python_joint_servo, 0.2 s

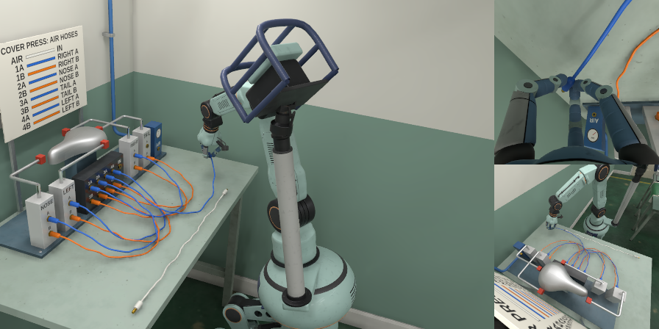R joints 35 2 108 -4 40 -65, 389 -305 105, 17 -32 -93, 83 56 -4, 7, tips 0 -25 146, 2 0 145, -8 1 147. Torso joints 84. Base. Camera -206 1296 919, 23 -87 -44, -95 -30 10
arm.servo_j([0.616, 0.029, 1.889, -0.070, 0.707, -1.136])
arm.gripper.move(0.007)
arm.move_thumb(0.000, -0.025, 0.146)
arm.move_index(0.002, 0.000, 0.145)
arm.move_middle(-0.008, 0.001, 0.147)
torso.move(0.084)
base.move(0.000, 0.000, 0.000)

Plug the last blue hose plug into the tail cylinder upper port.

arm.servo_j([0.609, 0.036, 1.809, 0.020, 0.750, -1.349])
arm.gripper.move(0.020)
arm.move_thumb(0.000, -0.008, 0.139)
arm.move_index(-0.019, -0.012, 0.128)
arm.move_middle(0.021, -0.012, 0.126)
